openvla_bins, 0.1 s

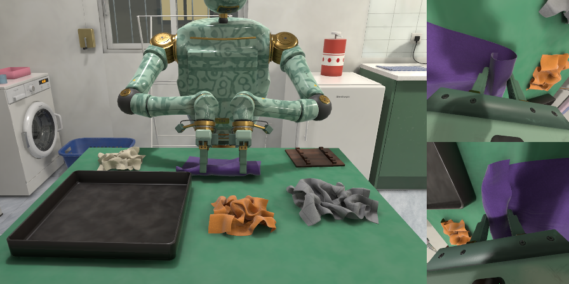R -31 87 1047, -2 100 -8, 4 8 100, 39. L 93 88 1041, -2 100 -8, -4 -8 -100, 39. Base. Camera 479, -1 -93 -36

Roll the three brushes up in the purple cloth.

128 128 128 118 128 129 70 128 127 129 117 127 130 68 128 128 128
